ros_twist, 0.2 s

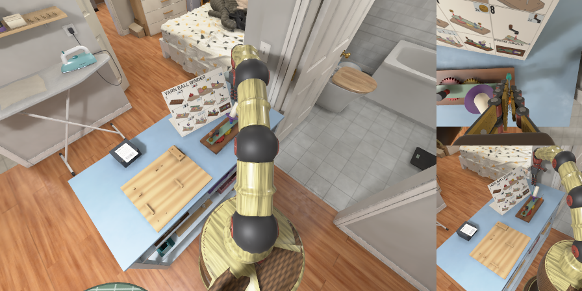R 602 -545 185, 0 1 -100, 8 -100 -1, 3. Base. Camera 32 135 967, 41 -38 -83, -68 -73 0

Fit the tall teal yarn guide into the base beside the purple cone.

twist: {linear: {x: 0.007, y: 0.006, z: -0.018}, angular: {x: -0.06, y: 0.01, z: 0.00}}
gripper: {position: 0.000}
cmd_vel: {linear: {x: 0.000, y: 0.000}, angular: {z: 0.00}}
